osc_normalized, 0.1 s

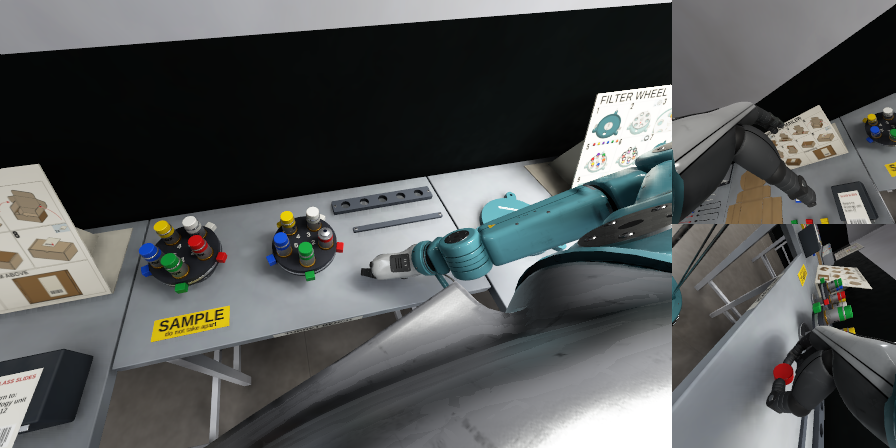R 285 -277 19, 34 -19 -92, 49 87 0, 13, tips 17 27 107, 17 65 108, 6 45 63. L 446 351 529, 0 0 -100, -100 0 0, 96, tips 15 12 123, 21 -106 124, 4 -106 125. Base. Head -31 54. Camera 104 -38 589, 51 -31 -81, -52 -85 0

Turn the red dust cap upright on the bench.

[-0.006, 0.002, -0.001, 0.055, 0.083, 0.002, 1.00, 0.000, 0.000, 0.000, 0.000, 0.000, 0.000, 0.000, 0.000, 0.000, 0.000, 0.000, 0.000, 0.000, 0.000, 0.000, -1.00, 0.000, 0.000, 0.000, 0.000, 0.000, 0.000, 0.000, 0.000, 0.000, 0.000, 0.000, 0.000, 0.000, 0.000]
